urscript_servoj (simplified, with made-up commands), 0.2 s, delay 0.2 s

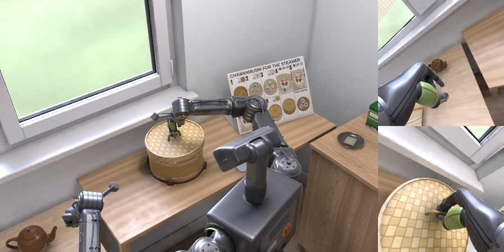R joints 103 40 -88 93 64 -96 83, 570 -228 176, -1 1 -100, 83 -55 -1, 0, tips 15 42 123, 23 51 125, 6 52 125, -10 42 56, -22 41 51. L joints 115 75 -93 115 81 -77 41, 460 329 191, 0 0 -100, -100 1 0, 7, tips 15 -31 124, 15 -62 126, 7 -44 74, -10 -40 66, -21 -39 59. Torso joints 309. Base. Camera -427 759 1263, 54 -59 -60, -76 -65 -5
right: servoj([1.8010, 0.6981, -1.5419, 1.6261, 1.1193, -1.6767, 1.4454])
right: rq_move(255)
right: set_thumb([0.015, 0.042, 0.123])
right: set_index([0.023, 0.051, 0.125])
right: set_middle([0.006, 0.052, 0.125])
right: set_ring([-0.010, 0.042, 0.056])
right: set_little([-0.022, 0.041, 0.051])
left: servoj([2.0017, 1.3061, -1.6295, 2.0144, 1.4067, -1.3515, 0.7237])
left: rq_move(236)
left: set_thumb([0.015, -0.031, 0.124])
left: set_index([0.015, -0.062, 0.126])
left: set_middle([0.007, -0.044, 0.074])
left: set_ring([-0.010, -0.040, 0.066])
left: set_little([-0.021, -0.039, 0.059])
set_torso([0.309])
set_base([0.000, 0.000, 0.0000])

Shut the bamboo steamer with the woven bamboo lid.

right: servoj([1.7952, 0.6998, -1.5429, 1.6315, 1.1149, -1.6740, 1.4499])
right: rq_move(253)
right: set_thumb([0.017, 0.048, 0.121])
right: set_index([0.022, 0.046, 0.123])
right: set_middle([0.006, 0.049, 0.123])
right: set_ring([-0.010, 0.043, 0.056])
right: set_little([-0.021, 0.041, 0.051])
left: set_index([0.015, -0.062, 0.125])
left: set_ring([-0.010, -0.040, 0.065])
left: set_little([-0.022, -0.039, 0.059])
set_base([0.000, 0.000, -0.0001])
